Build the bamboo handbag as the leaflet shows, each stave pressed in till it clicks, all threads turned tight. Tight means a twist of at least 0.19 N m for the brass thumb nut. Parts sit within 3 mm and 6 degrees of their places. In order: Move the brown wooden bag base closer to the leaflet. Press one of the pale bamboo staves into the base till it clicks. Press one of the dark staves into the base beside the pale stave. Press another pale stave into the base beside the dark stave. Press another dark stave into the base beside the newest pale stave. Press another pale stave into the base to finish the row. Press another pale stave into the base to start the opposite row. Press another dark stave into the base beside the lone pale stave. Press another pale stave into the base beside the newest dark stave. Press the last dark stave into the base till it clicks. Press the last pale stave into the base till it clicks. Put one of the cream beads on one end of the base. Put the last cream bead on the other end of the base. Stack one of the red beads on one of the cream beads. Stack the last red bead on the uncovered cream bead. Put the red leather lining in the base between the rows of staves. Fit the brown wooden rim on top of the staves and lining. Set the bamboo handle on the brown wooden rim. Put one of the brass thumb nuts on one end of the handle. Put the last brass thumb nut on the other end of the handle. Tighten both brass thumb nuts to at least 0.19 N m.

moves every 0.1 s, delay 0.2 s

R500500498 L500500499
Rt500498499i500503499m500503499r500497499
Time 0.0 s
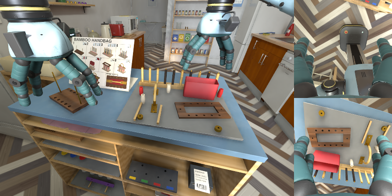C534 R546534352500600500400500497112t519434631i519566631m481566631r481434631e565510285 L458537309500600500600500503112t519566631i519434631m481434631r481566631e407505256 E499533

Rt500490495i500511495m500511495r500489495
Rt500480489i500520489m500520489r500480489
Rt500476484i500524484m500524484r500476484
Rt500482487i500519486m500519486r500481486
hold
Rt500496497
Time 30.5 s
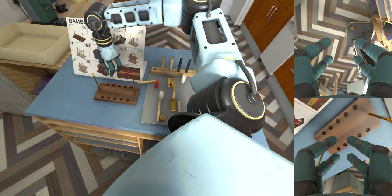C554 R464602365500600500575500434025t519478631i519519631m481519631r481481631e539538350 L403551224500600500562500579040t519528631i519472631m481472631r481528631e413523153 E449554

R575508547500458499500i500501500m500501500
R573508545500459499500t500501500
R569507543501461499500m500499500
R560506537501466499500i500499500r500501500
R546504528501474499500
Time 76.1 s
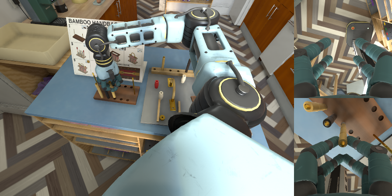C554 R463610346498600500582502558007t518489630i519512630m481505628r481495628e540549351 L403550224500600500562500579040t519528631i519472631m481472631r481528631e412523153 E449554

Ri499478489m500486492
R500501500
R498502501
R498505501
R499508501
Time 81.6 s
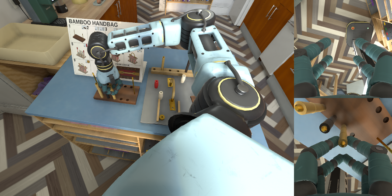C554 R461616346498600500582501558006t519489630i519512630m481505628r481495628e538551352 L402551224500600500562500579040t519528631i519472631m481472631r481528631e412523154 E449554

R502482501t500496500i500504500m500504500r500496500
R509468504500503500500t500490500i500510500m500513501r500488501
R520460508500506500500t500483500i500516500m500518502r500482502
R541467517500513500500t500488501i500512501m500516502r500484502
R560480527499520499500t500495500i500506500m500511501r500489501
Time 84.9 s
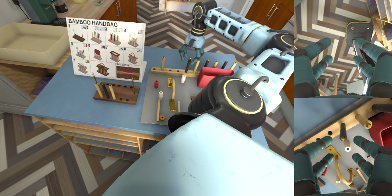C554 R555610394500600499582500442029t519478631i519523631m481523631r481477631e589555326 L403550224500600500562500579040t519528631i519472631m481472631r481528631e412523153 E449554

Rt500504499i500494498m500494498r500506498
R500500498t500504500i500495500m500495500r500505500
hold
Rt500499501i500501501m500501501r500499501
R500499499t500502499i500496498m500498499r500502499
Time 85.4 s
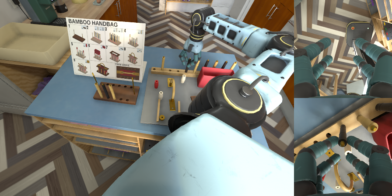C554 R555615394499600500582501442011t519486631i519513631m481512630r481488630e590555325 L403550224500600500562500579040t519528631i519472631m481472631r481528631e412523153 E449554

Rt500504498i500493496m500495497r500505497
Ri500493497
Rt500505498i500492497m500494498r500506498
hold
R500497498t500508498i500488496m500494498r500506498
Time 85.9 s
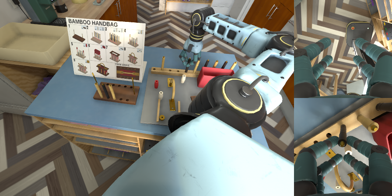C554 R555615394499600500582501442010t519486630i519513630m481509629r481492629e590555325 L403550224500600500562500579040t519528631i519472631m481472631r481528631e412523153 E449554

R500490499t500517493i500475488m500481490r500519490
R500481499t500526485i500463474m500469477r500531477
R500473499500499499500t500528482i500460469m500467473r500533473
R499466498500498499500t500528483i500459469m500467473r500533473
R494453495500493500500t500527484e497500504
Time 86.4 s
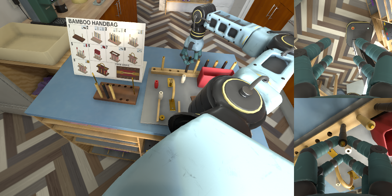C554 R555612394499600500582501442007t519488630i519512630m481505628r481495628e590555325 L403550224500600500562500579040t519528631i519472631m481472631r481528631e412523153 E449554

R486441491500487500500i500459468e494500508
R471439482499481500500
R455445474499477500500
R440459466499475500500
R432471461500475500500
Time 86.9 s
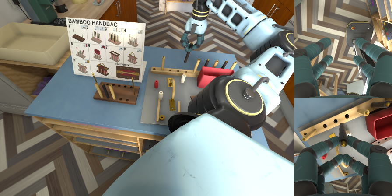C554 R548589390500600501590501457006t519489629i519512630m481505628r481495628e588554327 L402550224500600500562500579040t519528631i519472631m481472631r481528631e412523153 E449554

R428480458499475500500
R428483457499476500500
R427484457499476500500
R427485457499475500500
R426490457499475501500
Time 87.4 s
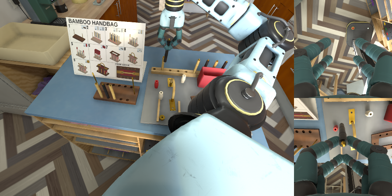C554 R519577373501600501600500492006t519489629i519512630m481505628r481495628e581551335 L403550224500600500562500579040t519528631i519472631m481472631r481528631e412523153 E449554

R426497457499474501500e451486526
R428510458499474501500e452486522
R433523461499474501500e453489518
R443543466499476501500e459501514
R454558472499479501500e466508510
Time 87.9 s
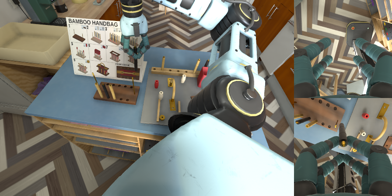C554 R488576355501600501595499530006t519489629i519512630m481505628r481495628e562545346 L403550224500600500562500579040t519528631i519472631m481472631r481528631e412523153 E449554

R469568480499483501500
R481568487499487502500
R491556493499491502500
R497540496500495502500
R500522498
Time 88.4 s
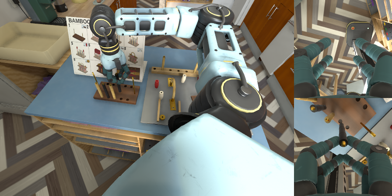C554 R471601345501600500583499555006t519489629i519512630m481505628r481495628e548547350 L403550224500600500562500579040t519528631i519472631m481472631r481528631e413523153 E449554

hold
Rt500524487i500461471m500470477r500530477
Rt500519491i500467479m500476484r500524484
Rt500513495i500475486m500484491r500516491
Rt500511496i500478489m500487493r500513493
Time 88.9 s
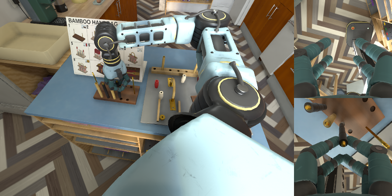C554 R471608345500600500582500558006t518489630i519512630m481505628r481495628e547550350 L403550224500600500562500579040t519528631i519472631m481472631r481528631e412523153 E449554

Rt500512495
R501500500
R502500500
hold
hold
hold
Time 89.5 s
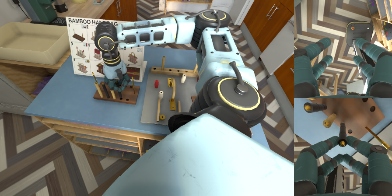C554 R471609345500600500582500558008t518488630i519512630m481505628r481495628e547550350 L403550224500600500562500579040t519528631i519472631m481472631r481528631e412523153 E449554

R500503499
R499506498
R499508498
R500509499
R500509499
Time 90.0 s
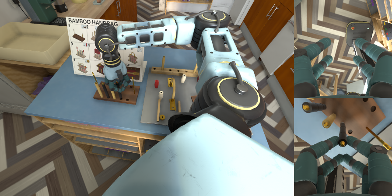C554 R471610345500600500582500558008t518488630i519512630m481505628r481495628e547551350 L403550224500600500562500579040t519528631i519472631m481472631r481528631e412523153 E449554

R501508499
hold
hold
hold
hold
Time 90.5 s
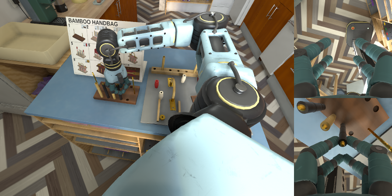C554 R471613345500600500582500558008t518488630i519512630m481505628r481495628e547552351 L403550224500600500562500579040t519528631i519472631m481472631r481528631e412523153 E449554

R500501500
R500503500
hold
R501502499
R501501499
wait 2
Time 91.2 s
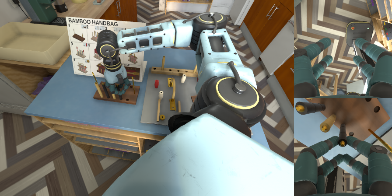C554 R470614345500600500582500558008t518488630i519512630m481505628r481495628e547552351 L403550224500600500562500579040t519528631i519472631m481472631r481528631e412523153 E449554

hold
R501499500t500507497i500488495m500493496r500507496
R501498500499500500500t500501500i500499500m500501500r500501500
Rt500498500i500502500m500502500r500498500
R501497499t500496500i500504500m500504500r500496500
R501493499t500491500i500508500m500510501r500489501
R501488499t500491500i500508500m500511502r500488502
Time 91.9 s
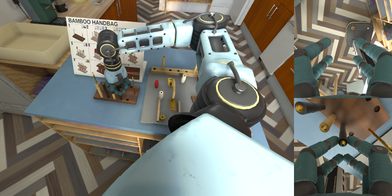C554 R471614345500600499582500558012t518486631i519514631m481508629r481493629e547552351 L403550224500600500562500579040t519528631i519472631m481472631r481528631e412523153 E449554

R501484499t500495500m500510502r500489502
R501482499m500507501
R501483499i500501500r500496501
R500486499
R501491499
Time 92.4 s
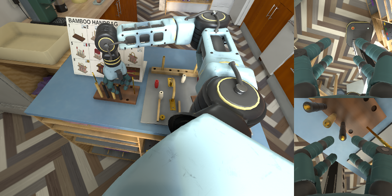C554 R471610345500600499582501558028t518477631i519522631m481519631r481480631e547551350 L403550224500600500562500579040t519528631i519472631m481472631r481528631e412523153 E449554

Rr500499500
hold
hold
R500510500
R500520500501500500500
R500524500
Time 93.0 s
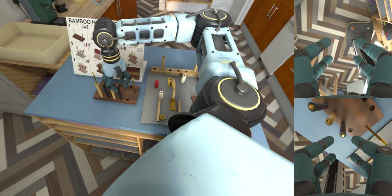C554 R471606345500600499582501558028t518477631i519522631m481522631r481478631e547550350 L403550224500600500562500579040t519528631i519472631m481472631r481528631e412523153 E449554

R500520500
R501512500
hold
hold
R501500499
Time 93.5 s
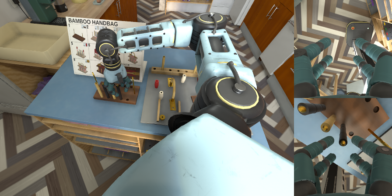C554 R470614345500600500582500558028t518477631i519522631m481522631r481478631e546552351 L403550224500600500562500579040t519528631i519472631m481472631r481528631e412523153 E449554

hold
Rt500505500i500494500m500495500r500506500
Rt500511500i500488500m500489500r500511500
Rt500507500i500494500m500494500r500506500
Rt500503499i500494498m500494498r500506498
Rt500506498i500489496m500490497r500511496
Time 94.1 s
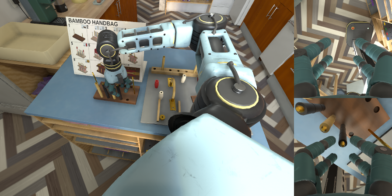C554 R470614345500600500582500558019t518482631i519517631m481518631r481483631e547553351 L403550224500600500562500579040t519528631i519472631m481472631r481528631e412523153 E449554

Rt500507497i500488495m500489496r500512495
Rt500507498i500490496r500509497
hold
hold
hold
hold
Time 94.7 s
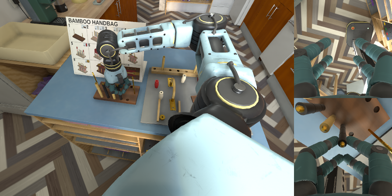C554 R470614345500600500582500558009t518487630i519512630m481507628r481494628e547553351 L403550224500600500562500579040t519528631i519472631m481472631r481528631e412523153 E449554

hold
hold
hold
Rt500513494i500480491m500486493r500514493
Rt500523488i500467479m500473482r500526482
Rt500527483i500461471m500467474r500532474
hold
Rt500527484i500461471
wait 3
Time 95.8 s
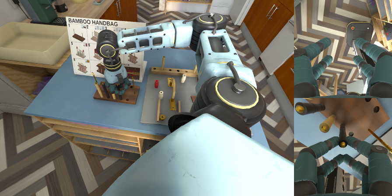C554 R470614345500600500582500558007t518489629i519511630m481505628r481496627e547553351 L403550224500600500562500579040t519528631i519472631m481472631r481528631e412523153 E449554

R500502499
R500507499
R500510499
R501511499
R502511500
R501509500
R501508500
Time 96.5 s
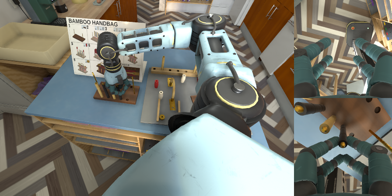C554 R470616345499600501582500557006t518489629i519511630m481505628r481496627e546553351 L403550224500600500562500579040t519528631i519472631m481472631r481528631e412523154 E449554

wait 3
R501505500t500514493i500477488m500482489r500518489
R501501500t500501500i500501500m500499500r500499500
R501492500t500498500i500502500m500502500r500498500
R503481501t500496500i500503500m500504500r500496500
R508467505t500488501i500509500m500513501r500487501
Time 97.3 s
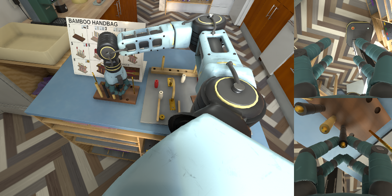C554 R470616345499600501582500557008t518488629i519513630m481506628r481495628e546553351 L403550224500600500562500579040t519528631i519472631m481472631r481528631e412523154 E449554

R517460512500501500500t500483501i500514500m500517502r500483502
R534467528500503500500i500511500m500516502r500484502
R549479543499504499500t500495501i500506501r500489502
R560489554499505499500m500506501
R563493557499505499500
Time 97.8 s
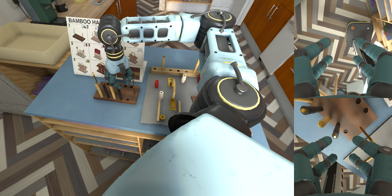C554 R473605348499600500582500557034t518474630i519524631m481519630r481481630e552550349 L403550224500600500562500579040t519528631i519472631m481472631r481528631e413523153 E449554

R564494557500505499500r500498500
R564493557500505499500
R564493557501505499500m500501500
R563495556501505499500
R559505551501505499500
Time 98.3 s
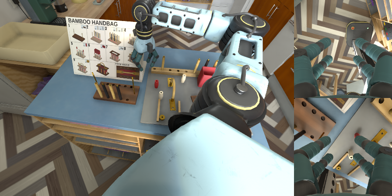C554 R500600374500600499586501550040t518472631i519528631m481527631r481472631e570551342 L403550224500600500562500579040t519528631i519472631m481472631r481528631e412523153 E449554

R551515544500505499500
R535523529500504499500
R519523515501503499500
R507516505
hold
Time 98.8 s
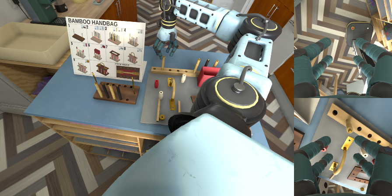C555 R523603395500600497590502544040t518472631i519528631m481528631r481472631e574551339 L403550224500600500562500579040t519528631i519472631m481472631r481528631e412523153 E449554

R500501499
hold
hold
hold
hold
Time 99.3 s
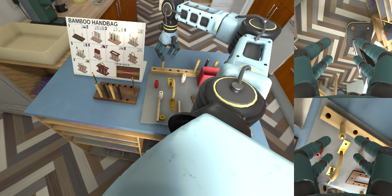C554 R525607397500600499590500543040t518472631i519528631m481528631r481472631e574551339 L403550224500600500562500579040t519528631i519472631m481472631r481528631e412523153 E449554

hold
R499499498
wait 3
R501512499501500500500t500506500i500493500m500494500r500506500
R501523498t500512500i500487500m500488500r500512500
R501523498t500512500i500487500m500488500
R500512498501500500500t500512500i500489499m500488500r500512500
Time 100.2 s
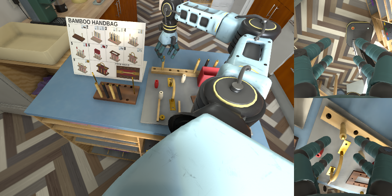C554 R525608397500600499590500543037t518473631i519526631m481527631r481473631e574551339 L403550224500600500562500579040t519528631i519472631m481472631r481528631e412523153 E449554

Rt500505500m500495500r500505500
Rt500504500i500496500m500495500r500505500
Rt500502499i500496499m500498499r500502499
Rt500506497i500492496m500493497r500506497
Ri500491496r500506497
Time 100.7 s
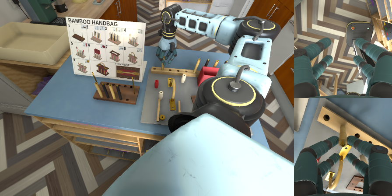C555 R525614397501600500590499543011t518486631i519514631m481514631r481486631e575552339 L403550224500600500562500579040t519528631i519472631m481472631r481528631e412523153 E449554

Rt500506498i500490496m500494498r500506498
Rm500497499
Rr500502500
Ri500491497
R501498499t500508497i500487495m500495498r500505498
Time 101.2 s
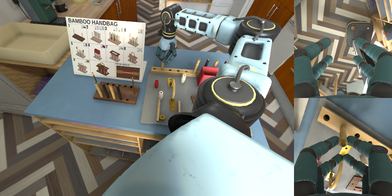C555 R525614397501600500590499543009t518487631i519513631m481507629r481493628e575552339 L403550224500600500562500579040t519528631i519472631m481472631r481528631e412523153 E449554

R501490499t500517492i500474486m500482490r500518490
R500481499500500501500t500526485i500461473m500470478r500530478
R500472498t500529482i500459468m500467474r500532474
R500468495i500459468r500532474
R498467478
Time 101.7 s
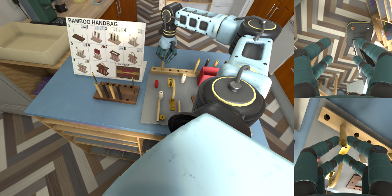C555 R525611397500600500590500543007t518489630i519512631m481505628r481495628e575551339 L403550224500600500562500579040t519528631i519472631m481472631r481528631e412523153 E449554

R495471458
R492481436
R489490424
R480498419
R469500422e507502494
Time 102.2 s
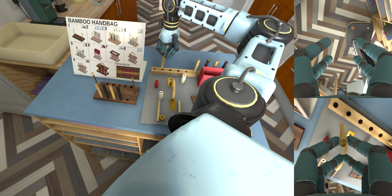C555 R524599388500600501590500543006t518489630i519512631m481504628r481495628e581550334 L403550224500600500562500579040t519528631i519472631m481472631r481528631e412523153 E449554

R453501432
R440501444
R429501458
R423503469
R427512477
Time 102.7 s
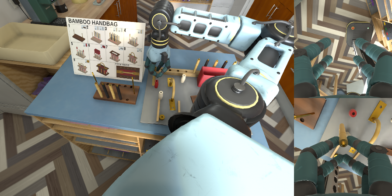C554 R511598357500600502590499543006t518489630i519512631m481504628r481495628e582550334 L402550224500600500562500579040t519528631i519472631m481472631r481528631e412523154 E449554

R437522481499501501500
R459527487
R479525492
R493517497t501527484
hold
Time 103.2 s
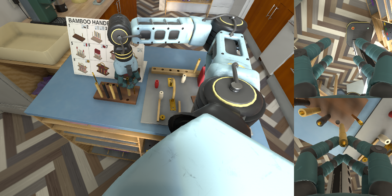C554 R481604344501600500591499542006t518489630i519512631m481504628r481495628e557553348 L403550224500600500562500579040t519528631i519472631m481472631r481528631e413523153 E449554

hold
hold
hold
R499502498501500498500
R498505497502500497500
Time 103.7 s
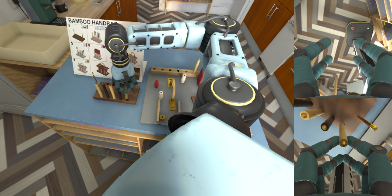C554 R478609343500600500591500542006t519489630i519512631m481504628r481495628e555554349 L403550224500600500562500579040t519528631i519472631m481472631r481528631e412523153 E449554

R498508497502500497500
R499510498
R501510499
R501509499
R501506499
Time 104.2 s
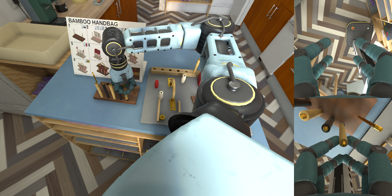C554 R478611343503600502591497542006t519489630i519512631m481504628r481495628e552555349 L403550224500600500562500579040t519528631i519472631m481472631r481528631e412523153 E449554

R501504499t499527484i500458467
hold
hold
hold
R501495501499499499500
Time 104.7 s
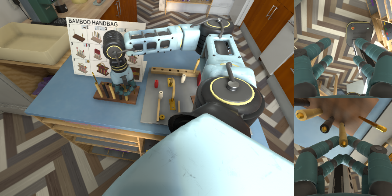C554 R477613343503600503591496542006t519489630i519512631m481504628r481495628e552556350 L403550224500600500562500579040t519528631i519472631m481472631r481528631e412523154 E449554

R502488501e498492501
R501487501e498492501
R502491500500500499500e498496500
hold
hold
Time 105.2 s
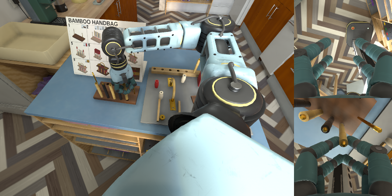C554 R478611343504600502590496542006t518489630i519512631m481504628r481495628e552553349 L403550224500600500562500579040t519528631i519472631m481472631r481528631e412523153 E449554

hold
R501501499
R501504498
R502507498501500500500
R502508498
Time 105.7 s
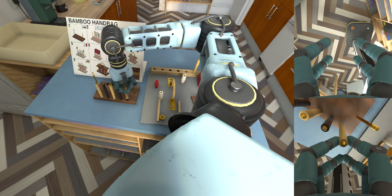C554 R478610343504600502590495542006t518489630i519512631m481504628r481495628e552554350 L403550224500600500562500579040t519528631i519472631m481472631r481528631e412523153 E449554

R501509499
R501509499
hold
R501503499
hold
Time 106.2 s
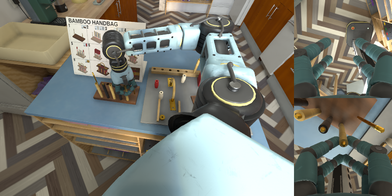C554 R478613343505600503590495542006t518489630i519512631m481504628r481495628e552555349 L403550224500600500562500579040t519528631i519472631m481472631r481528631e412523153 E449554

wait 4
R501500500
Rt500526485i500458466
hold
hold
R501502500
R502507500
R502510500
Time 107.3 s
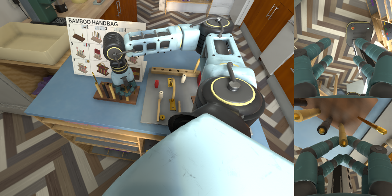C554 R478614343504600503590495542006t518489630i519512631m481504628r481495628e552555349 L403550224500600500562500579040t519528631i519472631m481472631r481528631e412523153 E449554

R502511500
R502511499
R502509500
Rt501528483i500459469
hold
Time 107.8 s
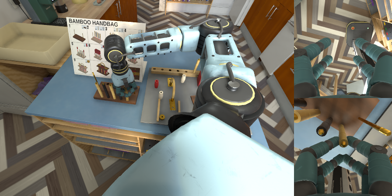C554 R478616344504600504590495542006t518489630i519511630m481504628r481495628e552556350 L403550224500600500562500579040t519528631i519472631m481472631r481528631e412523154 E449554

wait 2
R502505501t500515493i500476488m500482489r500518489
R502501501t499500500i500499500m500501500r500499500
R502492501t500498500i500502500m500502500r500498500
R503482501499502500500t500496500i500504500m500504500r500496500
R505466501499508501500t500490500i500510500m500512501r500488501
